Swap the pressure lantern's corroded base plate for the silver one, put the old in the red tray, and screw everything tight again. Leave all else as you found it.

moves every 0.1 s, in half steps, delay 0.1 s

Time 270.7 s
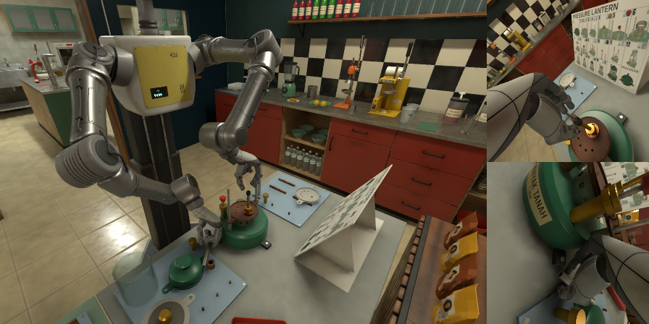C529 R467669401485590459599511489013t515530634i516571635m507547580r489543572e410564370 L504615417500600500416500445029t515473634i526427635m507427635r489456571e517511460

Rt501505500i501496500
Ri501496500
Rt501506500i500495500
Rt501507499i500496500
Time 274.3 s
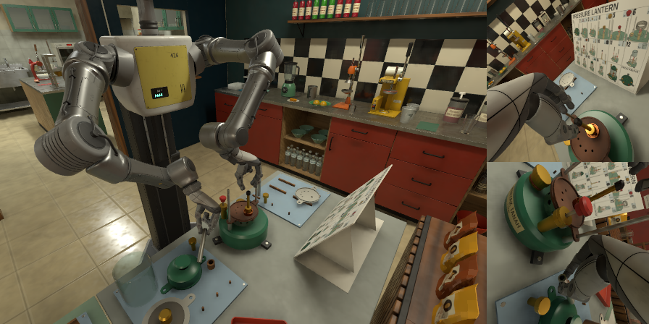C529 R467651399484590458599512489005t516533635i517559636m507549568r489547560e409551364 L505615417500600500416500445029t515473634i526427635m507427635r489456571e517511460

R498482497502500499500
R497464490506502498500
R497458487507502500500e485456481
R497458487507500500500e484456482
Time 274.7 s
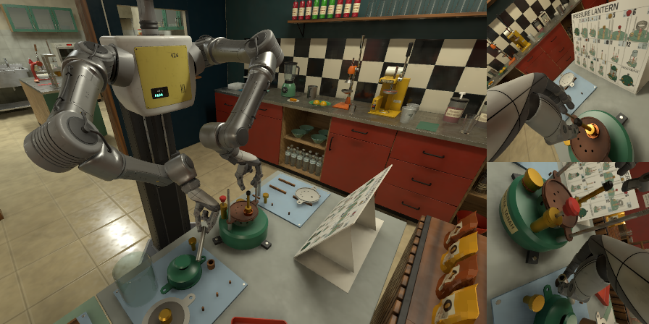C529 R466646397485591461599512488005t516533635i517559636m507549568r489547560e406548362 L505615417500600500416500445029t515473634i526427635m507427635r489456571e517511460

R496456485509502498500e475454481
R495454486512502499500t501512497i502489496
R492456486515502496500t501512497
R489462489516504495500t501512497
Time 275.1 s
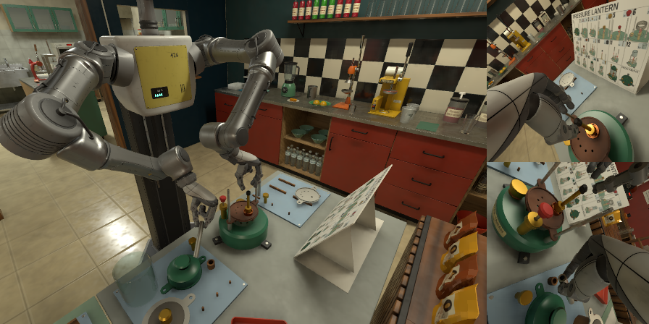C529 R465637394486594469599511489005t516533635i518559636m507549568r489547560e401538358 L505615417500600500416500445029t515473634i526427635m507427635r489456571e517511460

R485470491519504495500t501512497
R485476494519502495500t501512497
R485480494519502495500t501513497i502488496
R485480494521504494500t501512497i502489496
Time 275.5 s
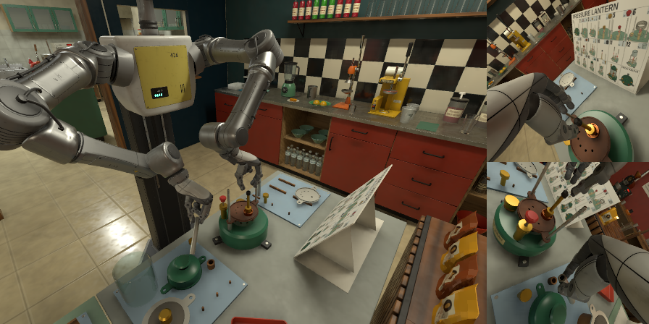C529 R462631392489598482599509488005t516533635i518559636m507549568r489547560e390531355 L504615417500600500416500445029t515473634i526427635m507427635r489456571e517511460

R485480497521504494500t501513497i502488496
R485480497519502495500t501513497e459474496
R484482495520502497500t500511497
R484482495522504496500t500512497i501487495
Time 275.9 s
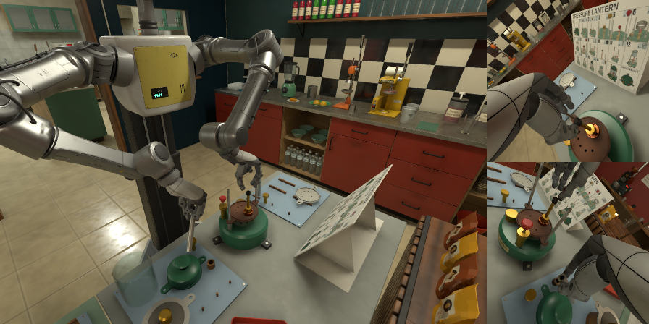C529 R459627391492600500599507487005t516534635i518559636m507549568r489547560e377525354 L505615417500600500416500445029t515473634i526427635m507427635r489456571e517511460

R482486496521504494500t500511497i501488496
R480490497521504494500t500511497
R480496497521504494500t500512497
R480500500518502494500t500512497
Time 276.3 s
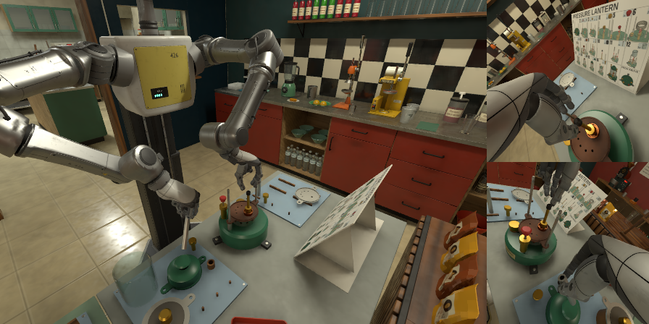C529 R455625391496599514599506485005t516533635i517559636m507549568r489547560e369524354 L505615417500600500416500445029t515473634i526427635m507427635r489456571e517511460

R478500501518502494500t500512497
R477500500521504494500t500512497
R478502501521504494500t500512497
R478502501520504493500t500511497
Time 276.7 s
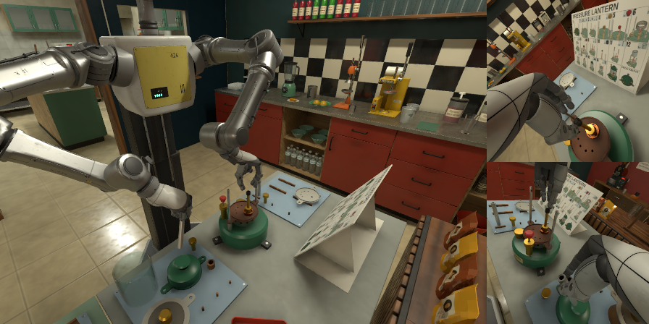C529 R451625391501596529599504483005t516533635i517559636m507549568r489547560e359525356 L505615417500600500416500445029t515473634i526427635m507427635r489456571e517511460

R477502500520502493500t500511497
R477502503521502494500t500513497i502487495
R478502501521504494500t500512497i502488495
R478504501518504494500t500512497
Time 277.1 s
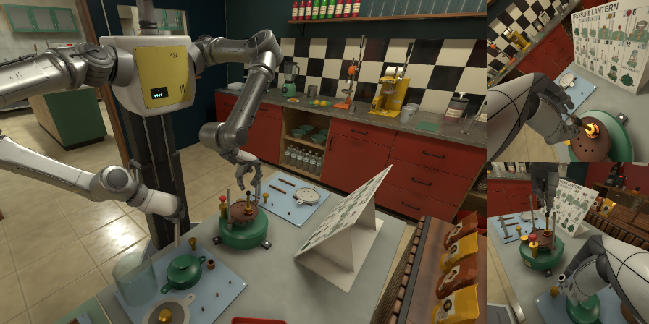C529 R446626391506590543598502482005t516533635i517559636m507549568r489547560e350529359 L505615417500600500416500445029t515473634i526427635m507427635r489456571e517511460

R478514501518504494500t500513496i502488495
R481526502518504494500t500512497i502489496
R487538503512502496500t500512497
R492546503506500498500t500514496i502487495
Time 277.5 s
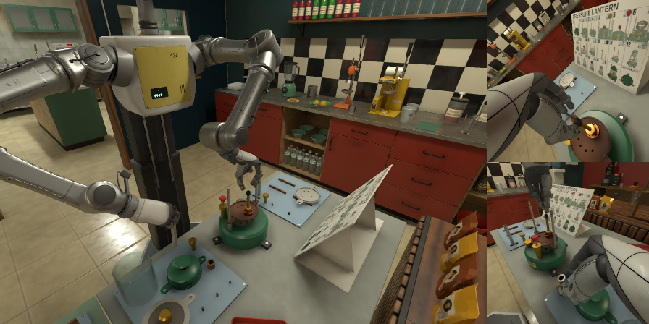C529 R442630391511583555598500479005t516533635i518559635m507549568r489547560e344535362 L505615417500600500416500445029t515473634i526427635m507427635r489456571e517511460

R497544502t500516495i503485494
R500536503t500518494i503483493
R500520503t500520494i503481492
Rt500513497i502486495
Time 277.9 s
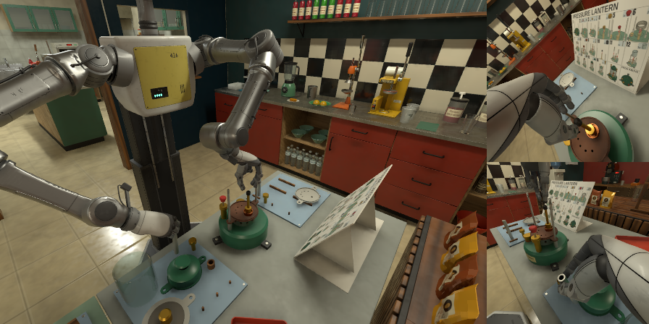C529 R442639392512582556598500480004t516534635i518559636m507549568r489547560e344543364 L505615417500600500416500445029t515473634i526427635m507427635r489456571e517511460

Rt499511497i502488496
Rt499511497
Rt499512497
R501500502503496500500t499512497
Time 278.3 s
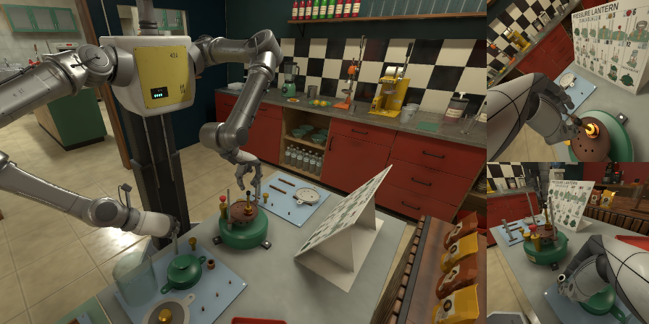C529 R442639392512582556598500480005t516533635i518559636m507549568r489547560e344544364 L505615417500600500416500445029t515473634i526427635m507427635r489456571e517511460

R501500502506490501500t499512497
R504498502507488502500t499512497
R503498500507486502500t499512497
R501498502507486500500t499514496i502487495
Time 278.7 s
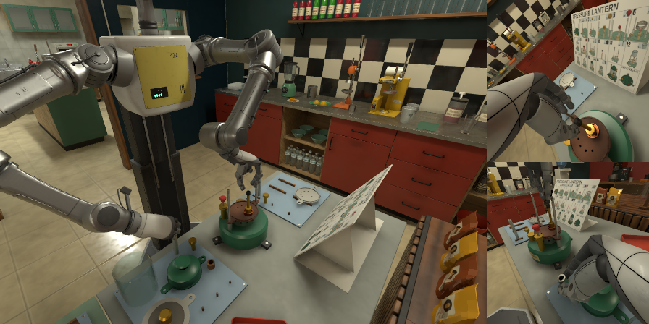C529 R442640392507580560599501486005t516533635i518559636m507549568r489547560e349542362 L505615417500600500416500445029t515473634i526427635m507427635r489456571e517511460

R501498502507486500500t499512497i502489496
R501498502507486502500t499512497
R501498502507488502500t499512497
R502498503507488502500t499512497
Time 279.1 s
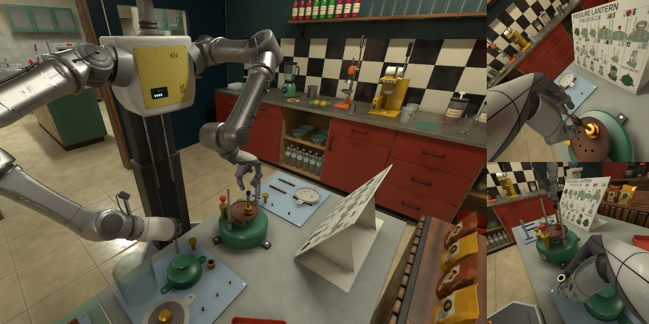C529 R442640391500576565600502497005t516533635i518559636m507549568r489547560e356540359 L504615417500600500416500445029t515473634i526427635m507427635r489456571e517511460

R501498502507486502500t499512497
R501500502508486501500t499512497
R502498503507486500500t499513496i502487495
R502498503506486501500t499512497i502488496
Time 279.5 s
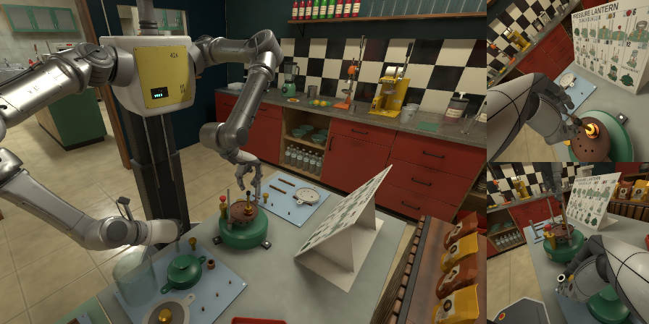C529 R442640391493572569600503507005t516533635i518559636m507549568r489547560e362540358 L505615417500600500416500445029t515473634i526427635m507427635r489456571e517511460

R501500502507486502500t499512497
R501502502507488502500t499512497
R504502502507488502500t499512497
R504504502505486504500t499512497
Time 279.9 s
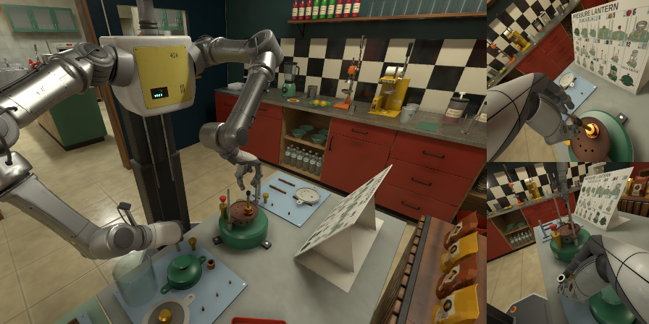C529 R442640391485568572598503517005t516533635i518558636m507549568r489547560e369541357 L505615417500600500416500445029t515473634i526427635m507427635r489456571e517511460

R502504503505486504500t499512497
R502504503508486504500t499512497
R501504502508486504500t499512497
R502504503505486504500t499512497
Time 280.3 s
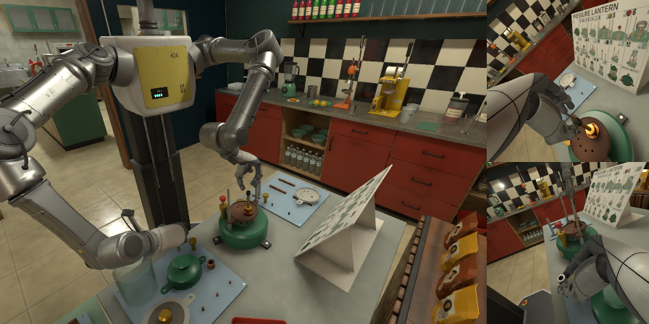C529 R442641392476564573596504528005t516533635i518558636m507549568r489547560e376543357 L505615417500600500416500445029t515473634i526427635m507427635r489456571e517511460

R502502503505488504500t499512497
R502504503505488504500t499512497
R502504503505486504500t499512497
R502502503505488504500t499512497
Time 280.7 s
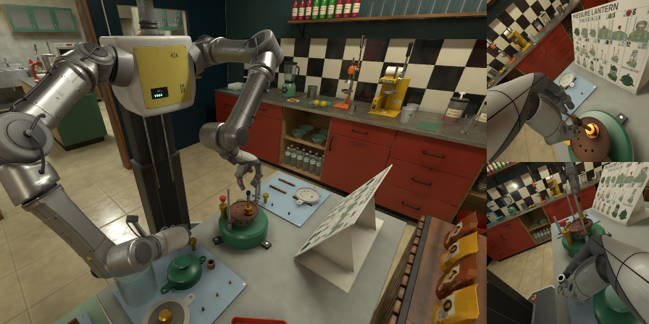C529 R442642391467560573593505537005t516533635i518558636m507549568r489547560e383546358 L505615417500600500416500445029t515473634i526427635m507427635r489456571e517511460

R501502504505490504500t499512497
R500500503t499512497
R500498503500498500500t499512497
Rt499512497
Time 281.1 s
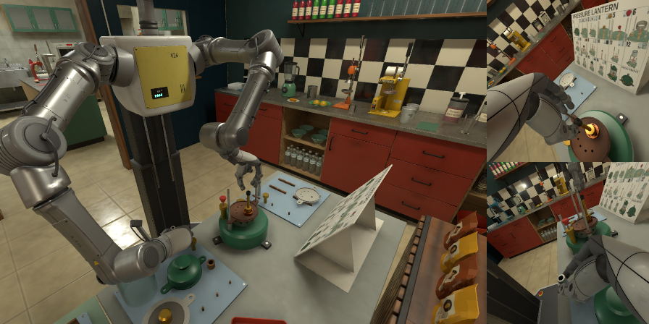C529 R442643391462557573590506543005t516533635i518558636m507549568r489547560e388549359 L505615417500600500416500445029t515473634i526427635m507427635r489456571e517511460

Rt499512497
Rt499512497
R500500503497498500500t499512497
R500502503494498499500t499512497
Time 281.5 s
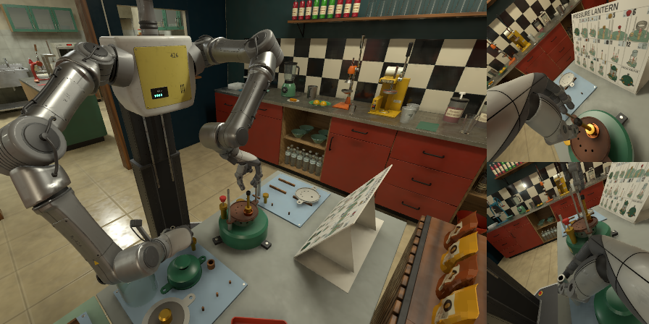C529 R442643391462557573590506543005t516533635i518558636m507549568r489547560e388548359 L505615417500600500416500445029t515473634i526427635m507427635r489456571e517511460

R500504503494498499500t499512497
R500504503496500501500t499512497
R501506504496500501500t499512497
R500508503t499512497
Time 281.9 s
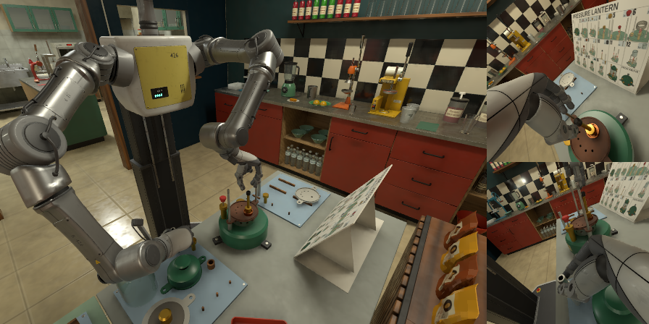C529 R442645391461560570590507543005t516533635i518558636m507549568r489547560e389548359 L505615417500600500416500445029t515473634i526427635m507427635r489456571e517511460

R500504503t499512497
Rt499512497
Rt499512497
Rt499512497
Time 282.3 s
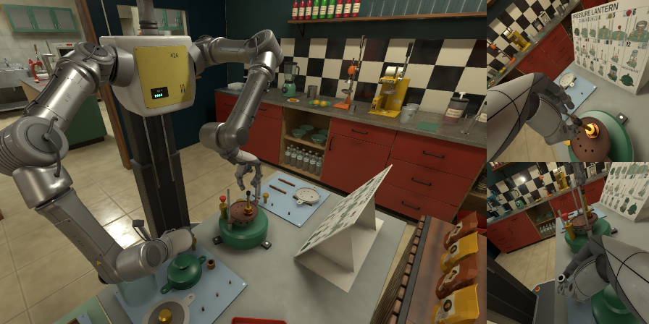C529 R442646391461560570590508544005t516533635i518558636m507549568r489547560e389549359 L505615417500600500416500445029t515473634i526427635m507427635r489456571e517511460

Rt499512497
Rt499512497
R500498503t499512497
R500500503t499512497
R500502503t499512497
Rt499512497
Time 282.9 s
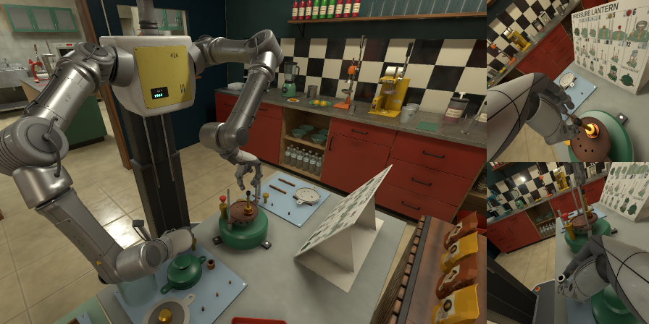C529 R442646391461560570590508544005t516533635i518558636m507549568r489547560e389549359 L505615417500600500416500445029t515473634i526427635m507427635r489456571e517511460

Rt499512497
Rt499512497
Rt499512497
Rt499513497i502487495 L498508501
Rt499515496i502485494 L497526500499500498500
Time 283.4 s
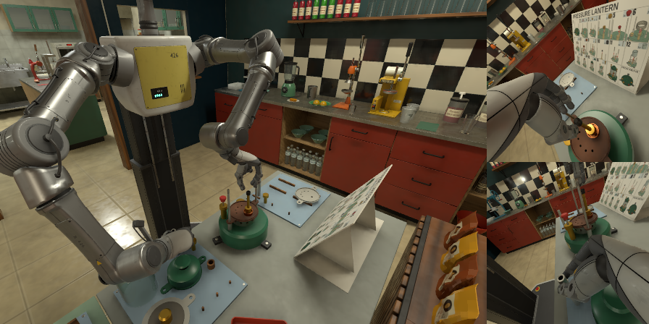C529 R442646391461560570590508544005t516533635i518558636m507549568r489547560e389549359 L505615417500600500416500445029t515473634i526427635m507427635r489456571e517511460

Rt499517495i502483493 L497534500
Rt500520494i503482492 L498530501
Rt500522493i504480491 L500520503
Rt500524493i504478490
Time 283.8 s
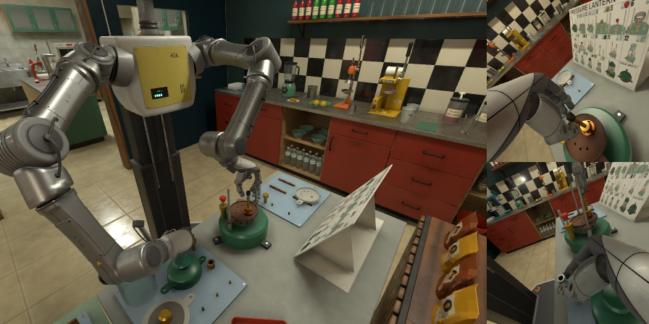C529 R442646391461560570590508544005t516533635i518558635m507549568r489547560e389549359 L504622417500600500416500445029t515473634i526427635m507427635r489456571e515516459

Rt500524492i504479490
Rt500524492
Rt499517495i502485493
Rt499512497i501490496 Lt500497500i500503500m500503500
